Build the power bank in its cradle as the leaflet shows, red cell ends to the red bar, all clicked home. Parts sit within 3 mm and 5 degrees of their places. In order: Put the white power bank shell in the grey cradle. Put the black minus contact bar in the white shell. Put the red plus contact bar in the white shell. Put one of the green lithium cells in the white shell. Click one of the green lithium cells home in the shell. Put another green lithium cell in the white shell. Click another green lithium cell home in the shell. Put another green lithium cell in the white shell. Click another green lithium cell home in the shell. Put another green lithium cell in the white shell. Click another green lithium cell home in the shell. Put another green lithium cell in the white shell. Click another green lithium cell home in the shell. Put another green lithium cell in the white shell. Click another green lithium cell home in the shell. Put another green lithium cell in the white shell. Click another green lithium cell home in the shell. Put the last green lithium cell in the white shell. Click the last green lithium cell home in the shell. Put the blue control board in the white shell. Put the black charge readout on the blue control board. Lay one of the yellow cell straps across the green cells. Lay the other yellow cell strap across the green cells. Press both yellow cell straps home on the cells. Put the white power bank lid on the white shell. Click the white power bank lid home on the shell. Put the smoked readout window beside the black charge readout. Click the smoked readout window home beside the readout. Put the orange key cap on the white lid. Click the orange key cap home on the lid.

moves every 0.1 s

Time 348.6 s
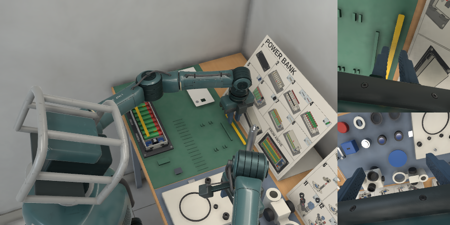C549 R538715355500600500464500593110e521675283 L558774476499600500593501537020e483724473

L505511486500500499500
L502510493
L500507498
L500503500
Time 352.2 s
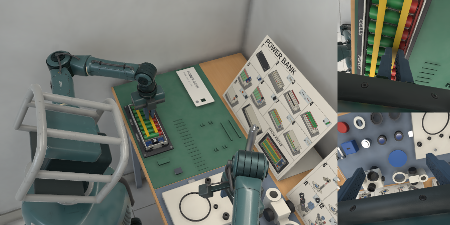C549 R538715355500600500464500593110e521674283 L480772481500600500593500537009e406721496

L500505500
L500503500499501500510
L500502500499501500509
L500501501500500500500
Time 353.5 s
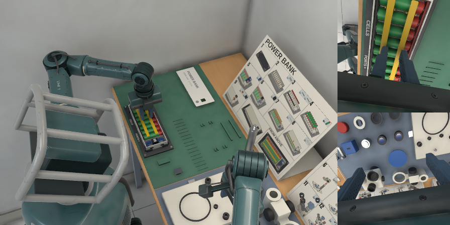C549 R538715355500600500464500593110e521674283 L477770480500600500593500536022e404720495

L498510499
L500510500
L500511500
L500513500
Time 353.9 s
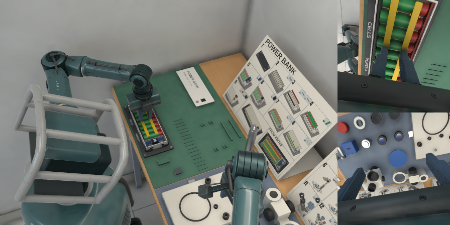C549 R538715355500600500464500593110e521674283 L476772480500600500593500536022e403720495

L500515500
hold
hold
L500505500
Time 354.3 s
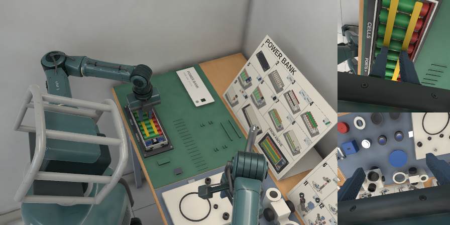C549 R538715355500600500464500593110e521674283 L476772480500600500593500536022e403720495

L501496501
L508488507
L517483515500500499540
L529487526500499500540
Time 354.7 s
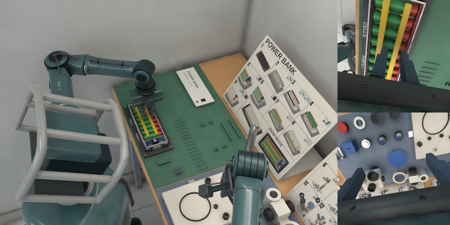C549 R538715355500600500464500593110e521674283 L480768483500600500593500536023e406720496

L537494534501500500540e534503508
L540498537501500500540e537501507
L541499538501500500540
L542500539501500500540
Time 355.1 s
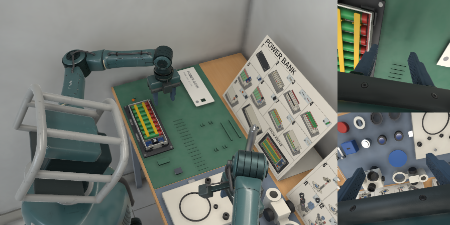C549 R538715355500600500464500593110e521674283 L496766498499600500593501537059e422722499

L541500538500500499540
L541500539501500499536
L541500538
L538500535501500500500
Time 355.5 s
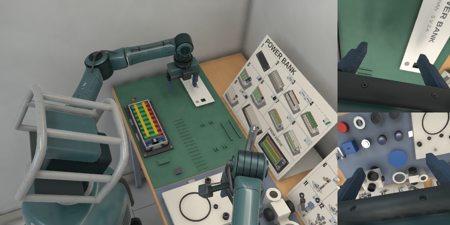C549 R538715355500600500464500593110e521674283 L513766514500600499593501536095e441723497

L534500531
L525500524
L517500516
L508500509
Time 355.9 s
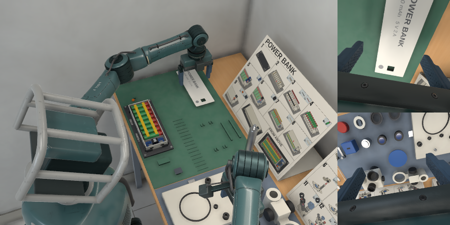C549 R538715355500600500464500593110e521674283 L524766524500600499593501537104e458721492

hold
hold
hold
L500507502500500500492
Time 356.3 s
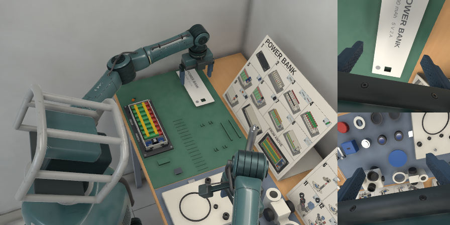C549 R538715355500600500464500593110e521674283 L525766525500600500593500536104e458721492

L500515504
L499522505
L499523504
L499519503
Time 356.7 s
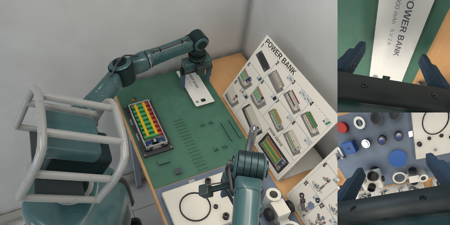C549 R538715355500600500464500593110e521674283 L524774527500600500593500537096e459725491

L500514501
L500508501
L500503500
L500501500
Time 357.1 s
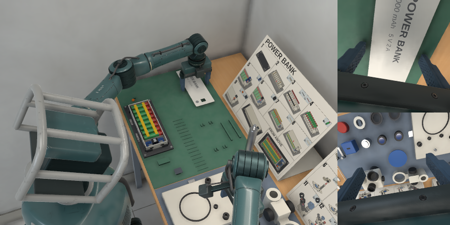C549 R538715355500600500464500593110e521674283 L524778527500600500593500536096e459726491

hold
L500500500
L500499500500500500472
hold
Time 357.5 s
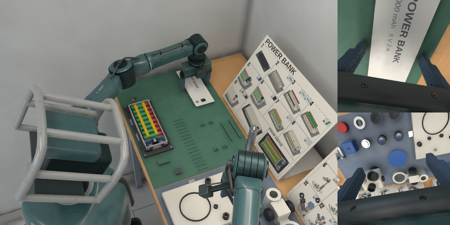C549 R538715355500600500464500593110e521674283 L524778527500600500593500536091e459726491

L500500500
hold
hold
hold
L500499500
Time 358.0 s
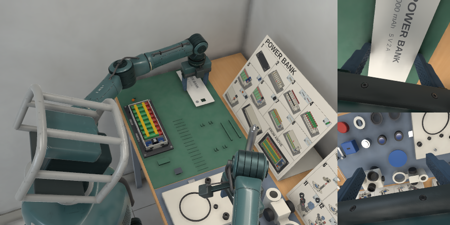C549 R538715355500600500464500593110e521674283 L524778527500600500593500537079e459726491

L499491499
L498482497e495490503
L490478489e481488509
L480479479e466493513
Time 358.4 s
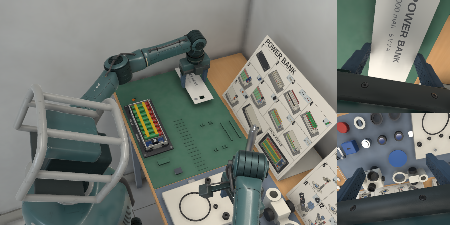C549 R538715355500600500464500593110e521674283 L521771524500600500593500537079e455723493

L470486469500500500500
L466492462
L463497459
L463498459
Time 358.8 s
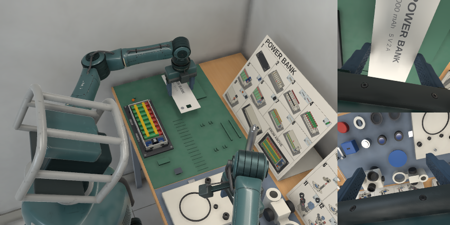C549 R538715355500600500464500593110e521674283 L507768508500600501593499537079e436723498

L462499459
L463500459
L463501458
L464502459
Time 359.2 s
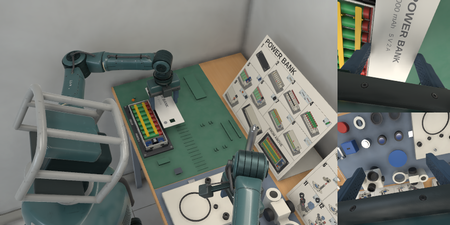C549 R538715355500600500464500593110e521674283 L492768491500600501593500537079e419722498

L466502463499500500500
L470502467
L478501475
L486501484
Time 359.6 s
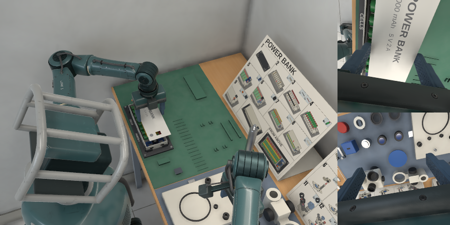C549 R538715355500600500464500593110e521674283 L480768479500600501593499537079e408721497

L493501493
hold
hold
L500500500
L499500499
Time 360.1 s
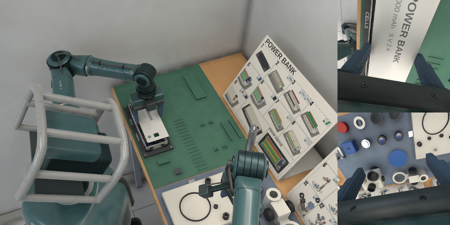C549 R538715355500600500464500593110e521674283 L479769478500600500593500537079e407720496

L497503495
L496506492
L497506495499500500500
L499505498
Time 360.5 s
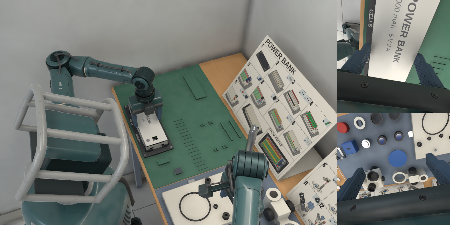C549 R538715355500600500464500593110e521674283 L478771475500600500593500537079e406720496

L500504500
L500502500500500500510
L500501500501500500509
hold
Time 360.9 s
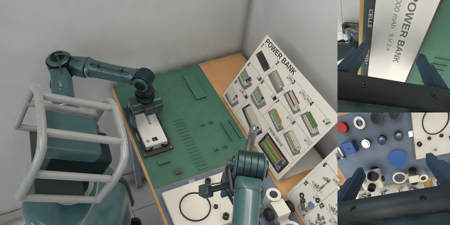C549 R538715355500600500464500593110e521674283 L478772475500600500593500537088e406721496

L500500500500500500500
hold
L500497500
L500495500
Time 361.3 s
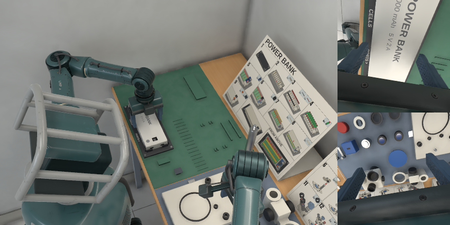C549 R538715355500600500464500593110e521674283 L478771475500600500593500537088e406721496

L500496500
L500498500
hold
L500500500
L500500500500500500472
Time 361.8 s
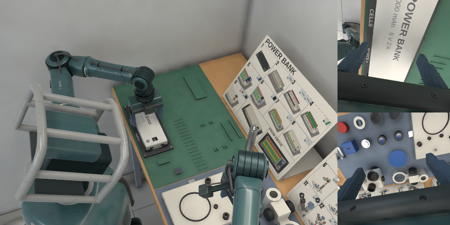C549 R538715355500600500464500593110e521674283 L478770475500600500593500537088e406720496

hold
hold
hold
hold
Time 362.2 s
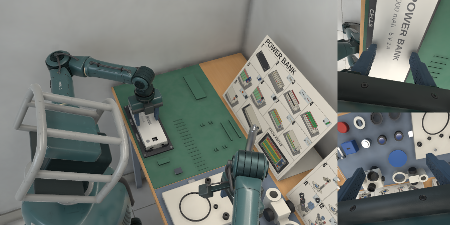C549 R538715355500600500464500593110e521674283 L478770475500600500593500537060e406720496

hold
L500501500
L500504500
L500507500
L500507500
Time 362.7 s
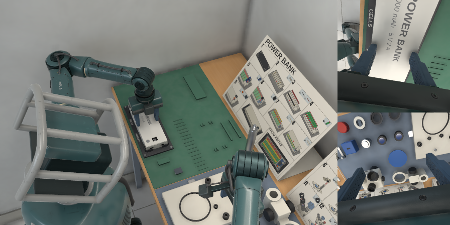C549 R538715355500600500464500593110e521674283 L478771475500600500593500537060e406720496

L500508500
L500510500
L500511500
hold
hold
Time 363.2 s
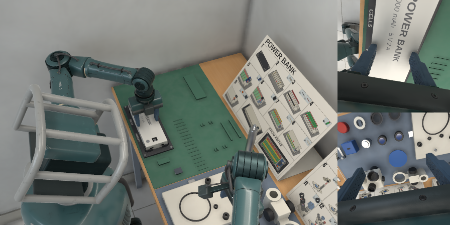C549 R538715355500600500464500593110e521674283 L478771475500600500593500537060e406721496

L500502500
L501495498
L507491489
L513491477500500499484
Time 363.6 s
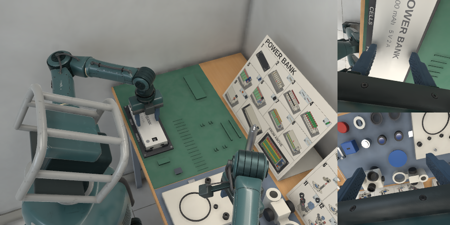C549 R538715355500600500464500593110e521674283 L479770473500600500593500537060e408721497

L521495465e539503507
L526498457
L528499453
L528501451
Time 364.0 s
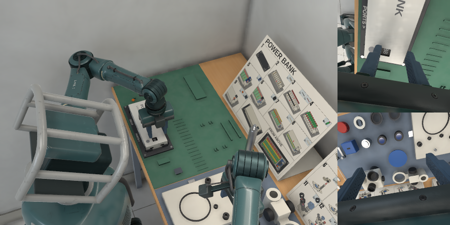C549 R538715355500600500464500593110e521674283 L489768456500600500593500537044e428723499

L528501451499501500500
L528501452e562503485
L526501456e555501483
L523501461
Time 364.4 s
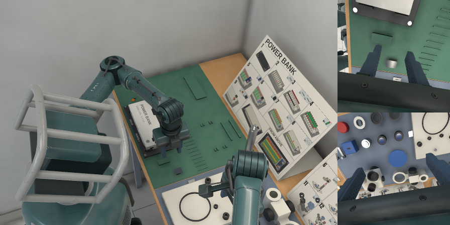C549 R538715355500600500464500593110e521674283 L501769436500600500593500536044e454725493

L517500471
L511500481
L506500490
hold
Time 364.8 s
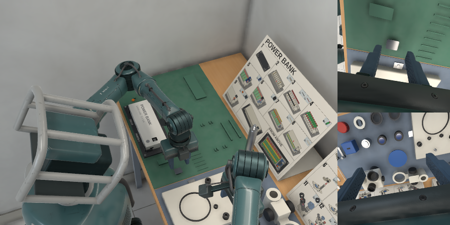C549 R538715355500600500464500593110e521674283 L507769427500600500593500536044e465726488

L500500500
hold
L500502500500500500490
L499510500
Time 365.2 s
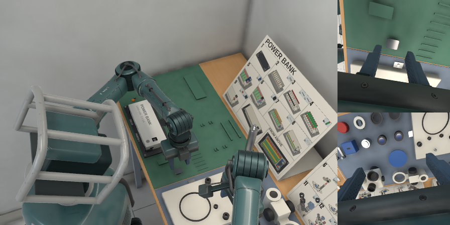C549 R538715355500600500464500593110e521674283 L507769427500600500593500536041e465726488

L498519500
L498522500
L499519499
L500511499
